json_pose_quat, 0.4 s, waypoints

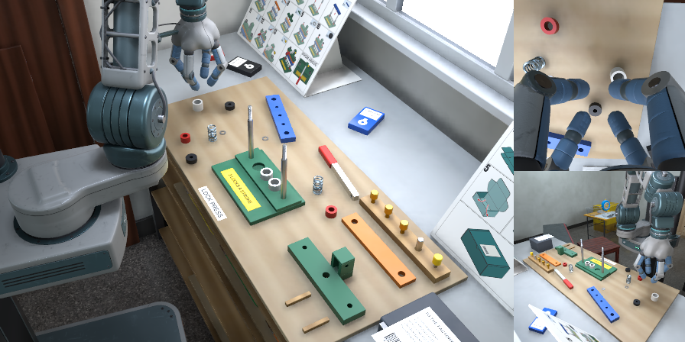R 409 356 122, 0 -1 -100, 55 83 -1, 37, tips 0 -28 157, 28 0 157, 0 28 158, -28 0 157. Base. Camera 217 -793 826, 21 72 -66, 96 -29 -2
{"arm": {"position": [0.409, 0.356, 0.122], "rotation": [0.001, 0.289, 0.957, -0.006], "gripper": 0.037, "thumb": [0.000, -0.028, 0.157], "index": [0.028, 0.000, 0.157], "middle": [0.000, 0.028, 0.158], "ring": [-0.028, 0.000, 0.157]}, "base": [0.000, 0.000, 0.000]}

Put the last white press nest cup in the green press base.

{"arm": {"position": [0.402, 0.387, 0.072], "rotation": [0.001, 0.289, 0.957, -0.002], "ring": [-0.027, 0.000, 0.157]}, "base": [0.000, 0.000, -0.001]}
